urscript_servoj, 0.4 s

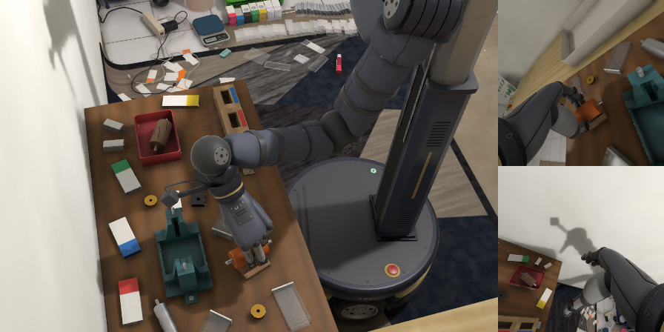R joints 98 18 -78 100 -117 97 -103, 542 6 403, 0 0 -100, 100 0 0, 96, tips 15 -12 123, 21 106 124, 4 106 125, -13 107 122, -28 104 102. L joints 14 -2 27 101 -50 -114 71, 362 444 63, -13 -7 -99, 50 -87 0, 31, tips 15 -25 124, 24 -70 125, 6 -70 125, -10 -40 58, -21 -40 53. Torso joints 750. Camera 360 993 1029, 0 -62 -79, -100 1 -1
servoj([1.7150, 0.3098, -1.3597, 1.7399, -2.0349, 1.6882, -1.7911]) # right
rq_move(0) # right
set_thumb([0.015, -0.012, 0.123]) # right
set_index([0.021, 0.106, 0.124]) # right
set_middle([0.004, 0.106, 0.125]) # right
set_ring([-0.013, 0.107, 0.122]) # right
set_little([-0.028, 0.104, 0.102]) # right
servoj([0.2437, -0.0432, 0.4680, 1.7646, -0.8772, -1.9981, 1.2367]) # left
rq_move(174) # left
set_thumb([0.015, -0.025, 0.124]) # left
set_index([0.024, -0.070, 0.125]) # left
set_middle([0.006, -0.070, 0.125]) # left
set_ring([-0.010, -0.040, 0.058]) # left
set_little([-0.021, -0.040, 0.053]) # left
set_torso([0.750])

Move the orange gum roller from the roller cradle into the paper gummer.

servoj([1.7159, 0.3093, -1.3592, 1.7400, -2.0342, 1.6891, -1.7908]) # right
servoj([0.1660, 0.0589, 0.3004, 1.9030, -0.6682, -1.8559, 0.8602]) # left
rq_move(213) # left
set_thumb([0.016, -0.043, 0.119]) # left
set_index([0.023, -0.061, 0.123]) # left
set_middle([0.006, -0.061, 0.122]) # left
set_ring([-0.010, -0.042, 0.057]) # left
set_little([-0.021, -0.041, 0.052]) # left
